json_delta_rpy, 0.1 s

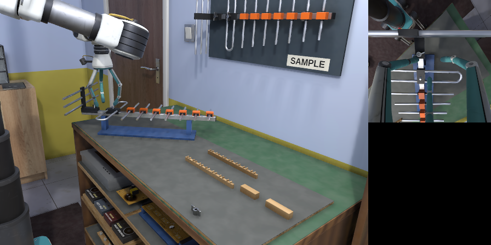R 436 55 127, 0 0 -100, 96 27 0, 69, tips 0 -40 199, 36 20 200, -36 20 199. Base. Camera -57 -1120 453, 58 75 -32, 79 -61 2

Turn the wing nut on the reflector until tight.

{"arm": {"position": {"x": -2.6, "y": 0.6, "z": -0.3}, "grip": 0.41}}
